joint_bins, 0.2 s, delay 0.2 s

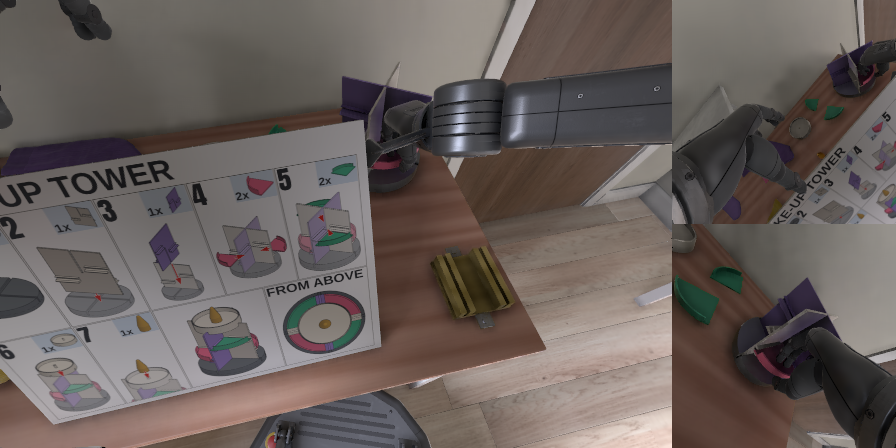R joints 117 28 -114 111 51 -56 73, 547 -43 82, 18 -7 -98, 90 42 14, 21, tips 15 29 125, 24 65 125, 6 65 126, -10 41 66, -21 40 59. L joints 17 123 38 124 116 -78 50, 349 261 348, 0 0 -100, -100 0 0, 96, tips 15 12 123, 23 -106 124, 6 -106 125, -10 -39 70, -22 -38 64. Torso joints 185. Base. Head 7 48. Camera 147 11 474, 53 8 -84, 12 -99 -2

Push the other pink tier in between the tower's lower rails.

133 128 127 128 132 129 127 56 128 128 128 128 128 128 128 128 128 128 128 128 128 128 128 137 120 126 128 129 118 123 215 128 119 129 128 136 128 128 136 128 128 128 128 128 128 128 128 128 128 128 128 128
